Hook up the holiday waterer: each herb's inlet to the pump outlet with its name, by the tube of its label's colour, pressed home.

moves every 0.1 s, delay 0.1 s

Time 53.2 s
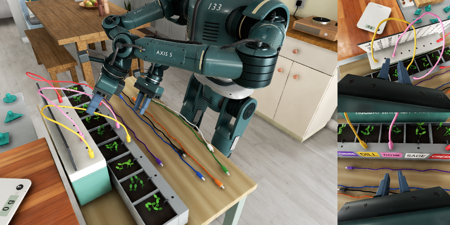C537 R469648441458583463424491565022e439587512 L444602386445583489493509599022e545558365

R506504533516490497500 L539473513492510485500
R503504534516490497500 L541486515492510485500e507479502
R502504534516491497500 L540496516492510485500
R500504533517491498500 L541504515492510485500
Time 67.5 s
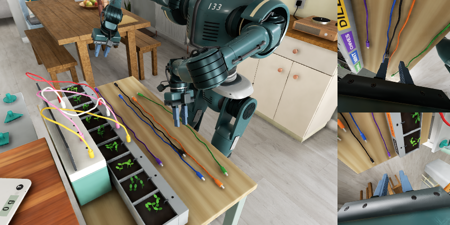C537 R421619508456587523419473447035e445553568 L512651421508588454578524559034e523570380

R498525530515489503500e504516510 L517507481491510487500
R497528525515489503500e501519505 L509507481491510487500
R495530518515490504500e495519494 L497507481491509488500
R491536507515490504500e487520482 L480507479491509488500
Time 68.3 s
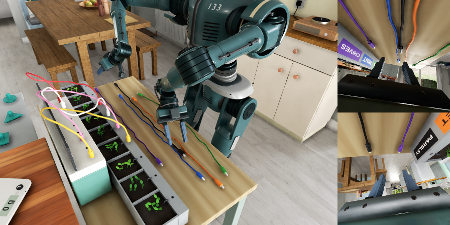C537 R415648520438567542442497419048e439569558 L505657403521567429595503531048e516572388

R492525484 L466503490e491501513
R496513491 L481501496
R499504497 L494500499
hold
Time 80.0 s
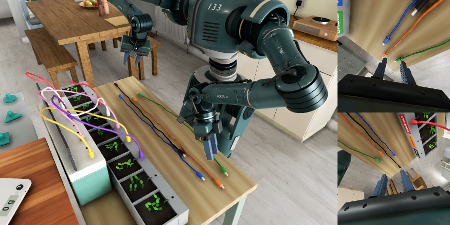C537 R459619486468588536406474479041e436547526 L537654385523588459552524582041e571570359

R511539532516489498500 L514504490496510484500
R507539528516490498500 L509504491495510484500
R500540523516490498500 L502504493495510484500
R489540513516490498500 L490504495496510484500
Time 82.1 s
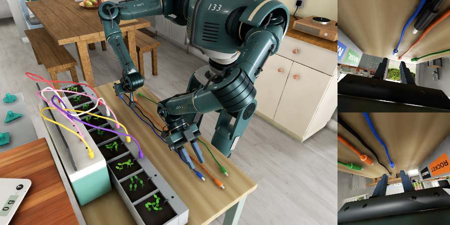C537 R441660496457564564417500444031e438573508 L524660380545564438581500559030e538578370

R495515508 L505516492e502505500
R497514504e501512504 L503515495e499505502
R499513502e501514505 L501513498
R500510501e501513505 L501510500
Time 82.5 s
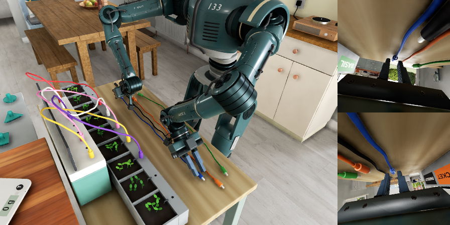C537 R439667499457564564417500444020e438577510 L526666377545564438581500559021e539581370

R500506500 L500506501
R500502500 L500502500
hold
R500501500500500500480 L500501500501500500480
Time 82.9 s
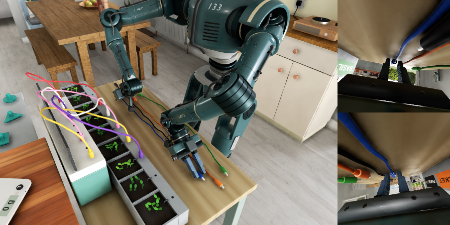C537 R439669499457564564417500444020e438581511 L526668377545564438581500559020e539582371

hold
R499502500 L500502500
hold
hold
hold
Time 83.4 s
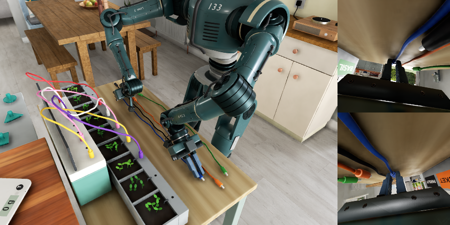C537 R439669499457564564417500445012e438581511 L525668377545564438581500559012e539582370

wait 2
R499498499 L501498500
R500492500499500500500 L502493501
R504480503498501500500 L503485501500499501500
R511471506497502500500 L505481502501498503500
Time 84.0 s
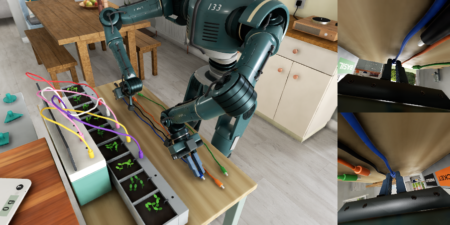C537 R439666499457564564417500445012e438580512 L526666377545564438581500559012e539581370

R519463508495504501500 L509482503502496506500
R525457510492506502500 L513484504502494509500
R526453508489508502500e495470525 L516486504502493511500
R523452503488509502500 L516487504503492511500
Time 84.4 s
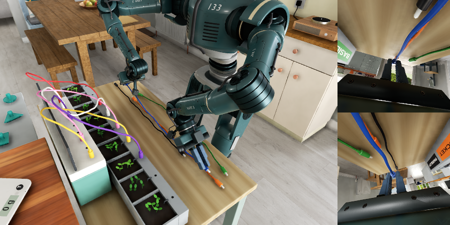C537 R448649503460570559413492451012e435570520 L530659379542571443576507564012e546576365

R517451493487510502500 L515489502504491512500
R510450485487511502500e503463512 L513492501504490514500
R503452476486511502500e506459505 L511495500504490514500
R498455469486510502500e506465505 L508498499504491514500
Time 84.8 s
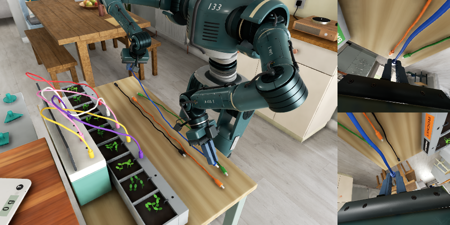C537 R454628499466580549408481466012e435556529 L537654380534581452564517574012e561571360

R494459464485510502500e508468501 L504500497504491514500e541503496
R491461462485510502500e510467497 L501502496504491514500
R490462459485510503500e509474494 L499504495504491514500
R490465457486510503500e506483492 L495505496504491514500
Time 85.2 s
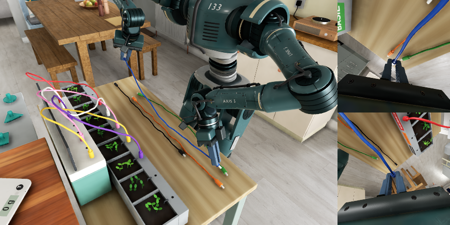C537 R452609483470589535405473486012e438541530 L538655378521590461549525584012e578571359

R489467455486510502500e506487488 L492504497504491514500
R489468454485510502500e506487486 L490501496504490515500
R489471452485510503500 L489499497504490515500
R489475450485510503500 L487497498504491514500
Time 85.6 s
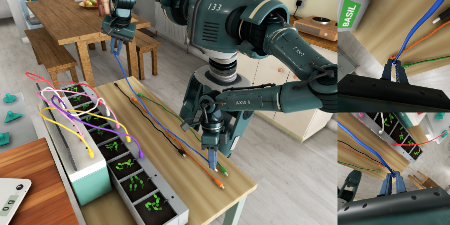C537 R448595463471594519405470507012e441534525 L535656376506595468530529591012e589570360

R489483446484510503500 L484495498504491514500
R489490444484510503500 L482492499504490515500
R490498443484510503500 L481490500504490516500
R490505443483510503500 L480488500504490516500
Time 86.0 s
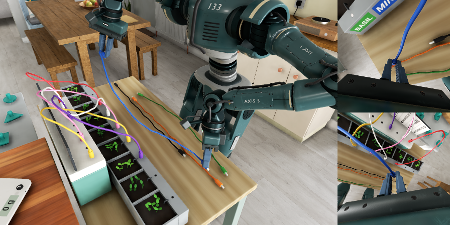C537 R443588439470595502409470529012e443533513 L528653376489596473510528595012e596570361

R491510444483510503500 L478487500504490515500
R492513445484510503500 L476486500504490515500
R491519448484510503500 L474486499504490515500
R490526452483510504500 L474487499505490515500
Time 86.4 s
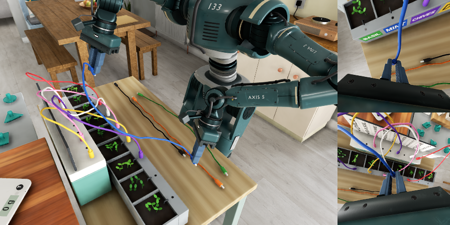C537 R440592415465593485416476549012e446538499 L518647376471593476490522597012e599569362

R487533460483511503500 L473489498505491515500
R485538469484511503500e501524486 L472490495504491515500
R483540478484510503500e498523493 L468494491504490515500
R483540484484510503500e496525498 L465498487504490515500
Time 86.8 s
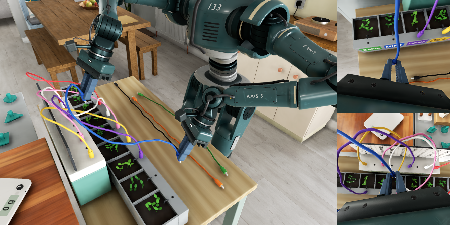C537 R434606399458586470427487567012e448547490 L506642374454586476472511595012e598570362

R484539487486509502500e497526498 L465502484503492513500
R487536489489507502500e500524494 L468503483502493511500
R490525492493504502500 L477503487502496507500
R494515496 L486502492501498503500
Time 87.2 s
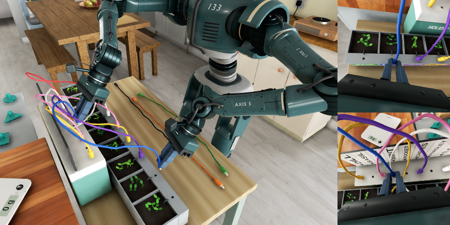C537 R427621393451578461436499577012e448558488 L491643367442577474459501591012e591573360

R497507499499500500500 L494500496
hold
hold
L500500500
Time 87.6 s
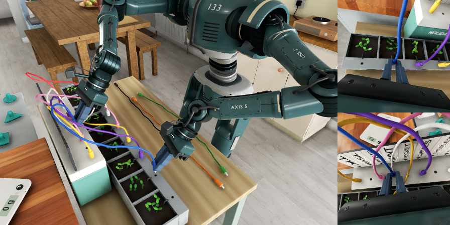C537 R426624393450577459436500577012e448561487 L489644365442577473458500591012e589574360

hold
hold
hold
hold
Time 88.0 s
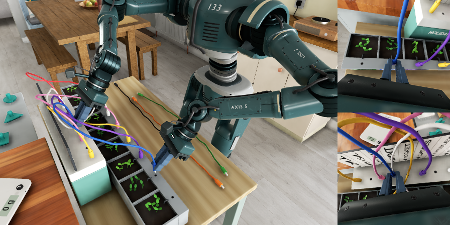C537 R426624393450577459436500577012e448561487 L489644365442577473458500591012e588574360

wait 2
R500501499 L500501500
R500503499 L501503499e498498500
R500506499 L501506499
R500507499 L500508499
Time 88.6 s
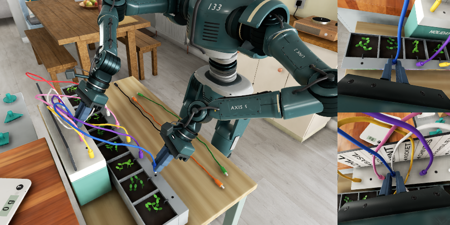C537 R426625393450577459436500577012e448561487 L489644365442577473459500591012e588573360

R500507500 L500509500
R500507500 L500507500
R500509500 L500509501
R501511500 L501511501
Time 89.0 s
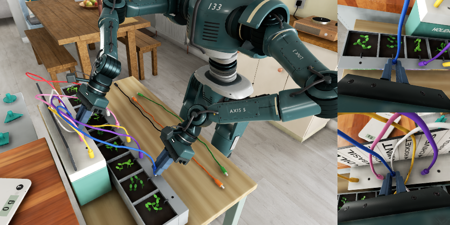C537 R426628392450577459436500577012e448563486 L489648365441577473459500591012e587574360

R500514500501500499500 L501512500501500499500
R500515500 L502513501
R500516500 L502513501
R500516500 L502510501501500497500
